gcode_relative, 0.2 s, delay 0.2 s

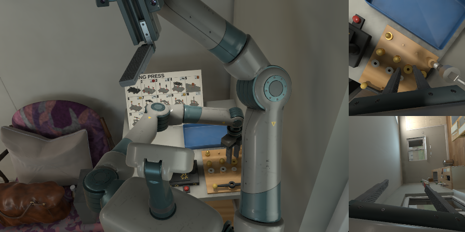R -2 -8 1904, -93 -35 8, 1 -25 -97, 128. L 693 49 907, -1 1 -100, 95 -31 -1, 42. Base. Camera -316 -307 2119, 63 41 -66, 49 -87 -7

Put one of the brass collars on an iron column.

T1 G91 G1 X0.0 Y0.5 Z0.0
T2 G91 G1 X-0.1 Y0.4 Z0.0
